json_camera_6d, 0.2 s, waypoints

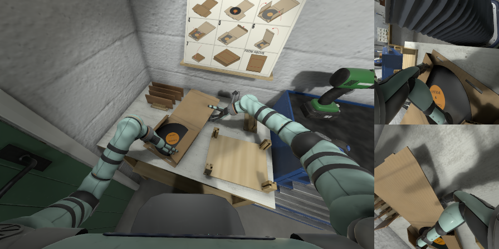R 121 -67 703, -98 -11 14, 5 61 79, 81, tips 13 -11 103, 17 80 106, 4 89 106. L -127 90 623, 3 11 99, -83 -55 8, 81, tips 12 31 89, 23 -118 83, 4 -128 87. Base. Head 1 49. Camera 594, 0 -60 -80
{"right": {"position": [0.121, -0.067, 0.703], "rotation": [0.170, -0.786, 0.594, 0.049, 0.609, 0.792], "gripper": 0.081, "thumb": [0.013, -0.011, 0.103], "index": [0.017, 0.080, 0.106], "middle": [0.004, 0.089, 0.106]}, "left": {"position": [-0.127, 0.090, 0.623], "rotation": [-0.554, 0.829, -0.074, -0.832, -0.548, 0.085], "gripper": 0.081, "thumb": [0.012, 0.031, 0.089], "index": [0.023, -0.118, 0.083], "middle": [0.004, -0.128, 0.087]}, "base": [0.000, 0.000, 0.000], "head": [0.018, 0.849]}

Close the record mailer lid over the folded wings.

{"right": {"position": [0.121, -0.067, 0.703], "rotation": [0.170, -0.787, 0.594, 0.049, 0.608, 0.792], "gripper": 0.081, "thumb": [0.013, -0.010, 0.104], "index": [0.018, 0.079, 0.106], "middle": [0.004, 0.090, 0.106]}, "left": {"position": [-0.122, 0.099, 0.627], "rotation": [-0.528, 0.845, -0.083, -0.842, -0.508, 0.184], "gripper": 0.081, "thumb": [0.013, 0.031, 0.089], "index": [0.017, -0.105, 0.093], "middle": [0.004, -0.111, 0.091]}, "base": [0.000, 0.000, 0.000], "head": [0.019, 0.849]}
